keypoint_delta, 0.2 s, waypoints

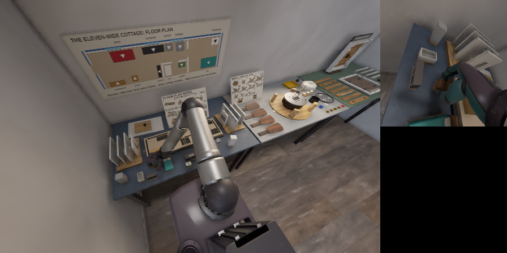R -266 910 359, -1 100 -1, -100 -1 7, 24, tips 15 29 124, 24 67 125, 5 67 125, -10 40 60, -21 39 54. Base. Camera 943, 0 78 62, 100 0 0

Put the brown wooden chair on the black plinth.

R517450525472501486511500512t504532486i498481494m500483493r500501497l500501498 B500500500
